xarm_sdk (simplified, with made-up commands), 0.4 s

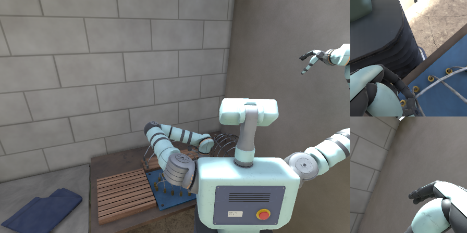R 378 -352 687, 62 35 -70, 78 -28 55, 81, tips 13 -10 103, 18 89 104, 3 90 105. L 315 130 98, 40 34 -85, 81 30 50, 0, tips 15 -33 91, 16 -44 92, 6 -38 53. Base. Camera -548 240 827, 92 1 -40, 1 -100 0
right.set_servo_cartesian([377.9, -352.1, 687.2, 141.7, -26.7, 89.6])
right.set_gripper_position(850)
right.move_thumb(12.6, -10.3, 103.3)
right.move_index(17.8, 89.0, 104.3)
right.move_middle(3.4, 89.7, 105.3)
left.set_servo_cartesian([314.6, 130.3, 97.9, 149.7, -9.2, 115.5])
left.set_gripper_position(0)
left.move_thumb(14.7, -33.0, 90.5)
left.move_index(16.1, -43.7, 91.8)
left.move_middle(5.7, -38.2, 52.6)
base.move(0.0, 0.0, 0.0)

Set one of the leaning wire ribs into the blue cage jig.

right.set_servo_cartesian([377.8, -352.3, 687.2, 141.6, -26.6, 89.6])
left.set_servo_cartesian([313.3, 129.2, 92.3, 144.8, -8.8, 116.3])
left.move_thumb(17.7, -51.2, 77.8)
left.move_index(20.0, -25.7, 75.8)
left.move_middle(5.8, -38.2, 52.5)
